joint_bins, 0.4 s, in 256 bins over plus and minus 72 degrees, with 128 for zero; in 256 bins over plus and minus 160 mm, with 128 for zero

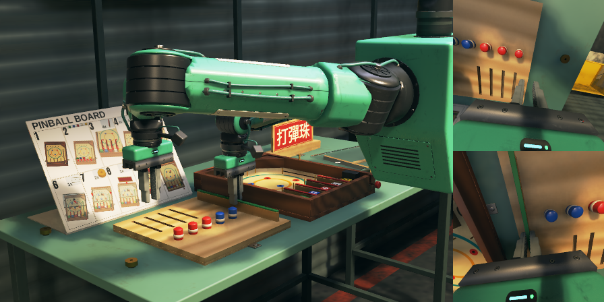R joints 80 1 -94 87 -100 85 -93, 508 128 23, -1 0 -100, 2 100 0, 7. L joints 113 67 -124 110 94 -75 39, 527 399 97, 0 0 -100, 2 100 0, 18. Torso joints 604. Base. Camera -506 1270 519, 66 -72 -23, -74 -67 -2

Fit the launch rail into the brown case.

129 128 129 129 129 129 128 0 128 128 128 128 128 128 128 42 128 128 128 128
